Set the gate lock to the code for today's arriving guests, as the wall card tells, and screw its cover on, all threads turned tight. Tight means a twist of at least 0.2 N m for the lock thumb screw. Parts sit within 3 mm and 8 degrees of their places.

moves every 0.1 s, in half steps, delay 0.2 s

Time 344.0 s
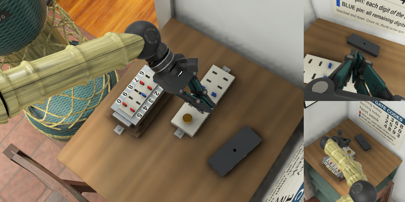C568 R511692320560567456441501420003e387606283

R412470510
R402486511
R400496511
R404502512
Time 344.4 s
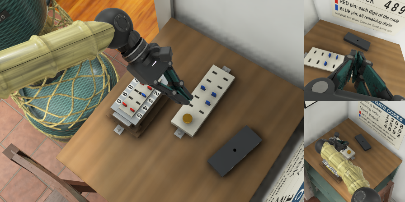C568 R495682322561566456441501419003e376597279

R413508512
R430514508
R448520506
R470522505
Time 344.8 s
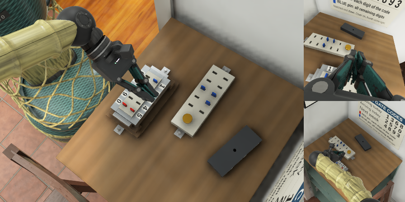C568 R475683324561566456441501419003e365593274

R488518501
hold
R498504500
hold
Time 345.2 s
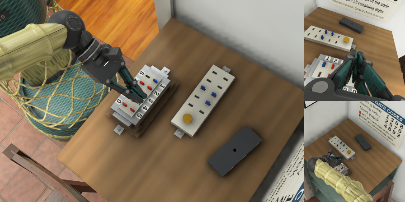C568 R470687325560567456441501419003e362594272

hold
R502504501
R502510501
R500514500
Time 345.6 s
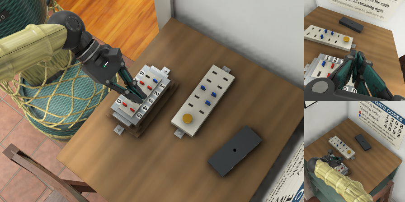C568 R469687325560567456441501420003e362594271

R500516500
R500518500
R500520500
R500518502
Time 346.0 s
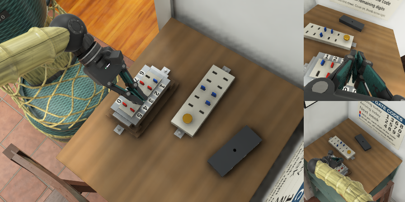C568 R470690325560567456441501420003e363596271

R500514502
R500508500
hold
hold
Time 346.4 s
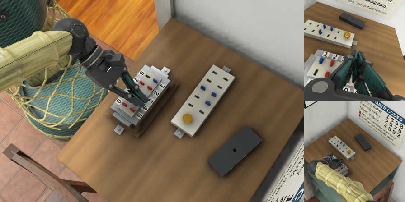C568 R470694325560567456441501420003e365599271

R500500500500500500510
R500500500500500500508
hold
hold
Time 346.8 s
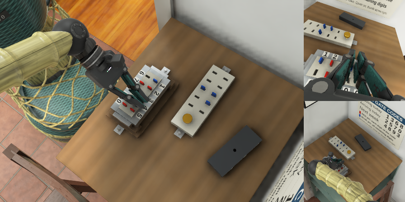C568 R470694325560567456441501420016e365599271

R500494502
R500482502
R511476504
R533476511
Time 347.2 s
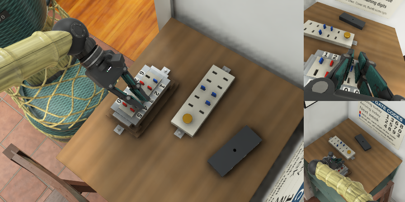C568 R470693325560567456441501420014e365599271

R559482517
R579488522
R588494526
R592496525500500500500
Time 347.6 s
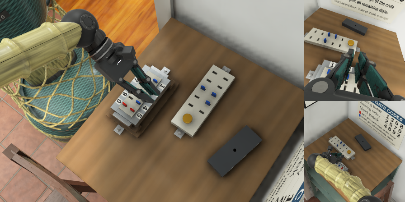C568 R479689327560567456441501420014e369596274

R592502525
R593508527
R586518525e564524545
R573528520
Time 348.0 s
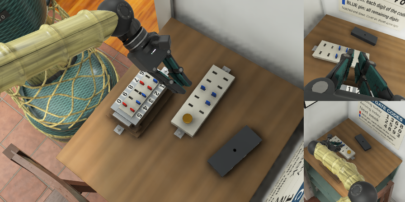C568 R499689333559567456440500420014e383599283

R551538515
R527542508
R511536502
R502528501
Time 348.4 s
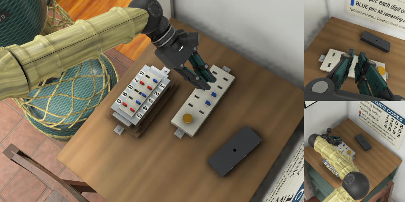C568 R513695337559567456440500420014e395605291

R500516500
R500510500
R498506500
hold
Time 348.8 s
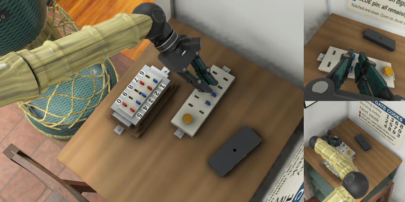C568 R514701337560567456440501420014e398610292

hold
hold
R500500500500500500486
hold
hold
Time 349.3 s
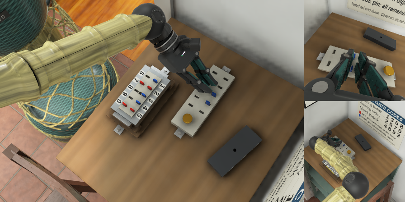C568 R514701337560567456441501420014e398610292

hold
R500494500
R500484500
R500468500
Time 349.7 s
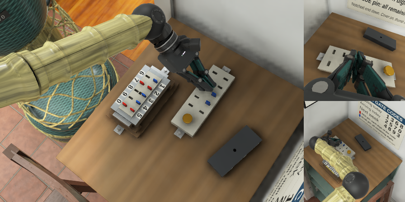C568 R514701337560567456441501420003e398610292

R500454500
R490444502
R475438508
R451444511
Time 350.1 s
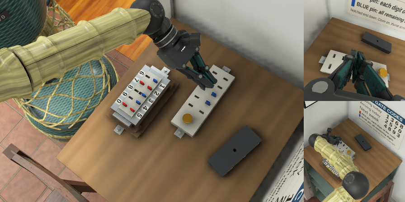C568 R514693337560567456440501420003e396606291

R427458513
R413478516
R408492518
R411500517
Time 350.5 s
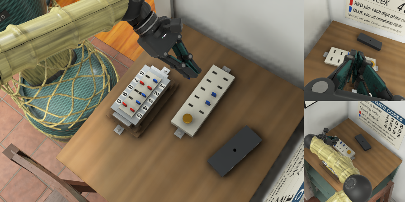C568 R501683340561567456441501419003e389597289

R417504515500502502500
R429512513
R447518510
R467520508
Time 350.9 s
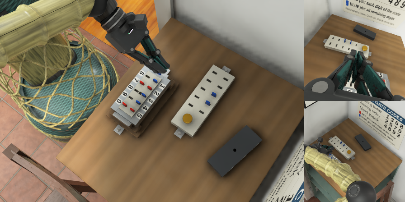C568 R482683343560567456441501420003e380592285

R484518504
R494514501
hold
hold
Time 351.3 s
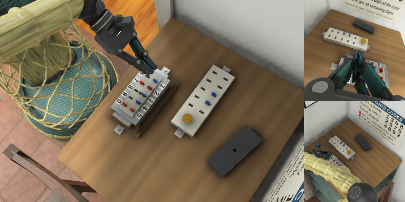C568 R476686345560567456440501420003e379593283

hold
R500504500
R500510500
R500514500
R498516500
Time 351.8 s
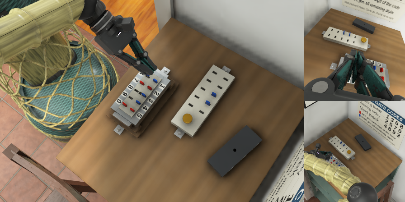C568 R476687345560567456440501420003e379594283

R498518500
R500520500
R500520500
R500514502
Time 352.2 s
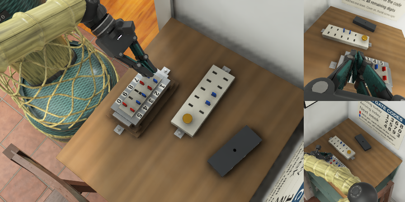C568 R476691344560567456440501420003e381596283

R500506502
R500502500
hold
hold
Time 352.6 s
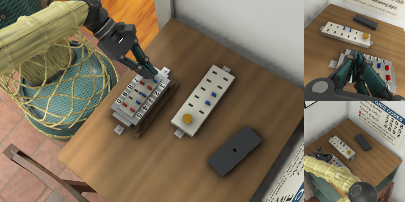C568 R476694345560567456440501420003e382598283

R500500500500500500510
R500500500500500500508
hold
hold
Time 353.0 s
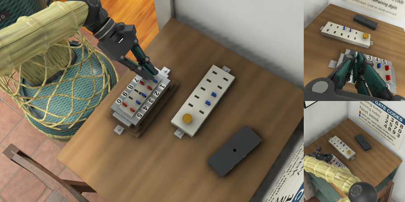C568 R476694344560567456440501420014e382598283

R500498502
R500488502
R504478499
R520476491
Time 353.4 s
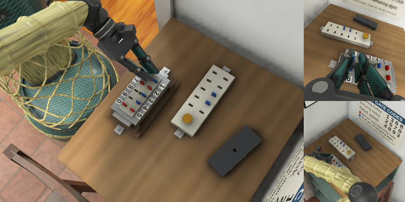C568 R476694345560567456440501420014e382598283

R541478480
R565484470
R580490465
R586496463
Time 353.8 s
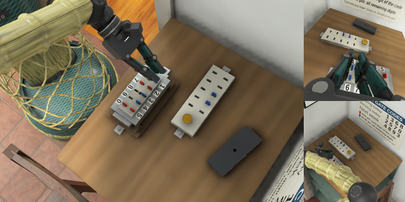C568 R482689341560567456440501420014e381596283

R585500461
R585506461
R583512462
R572524467
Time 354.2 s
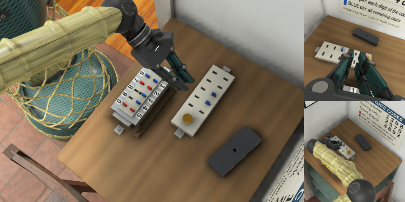C568 R501688333559567456440500420014e385599285

R556536475
R536540485e522528507
R517540494
R503532497
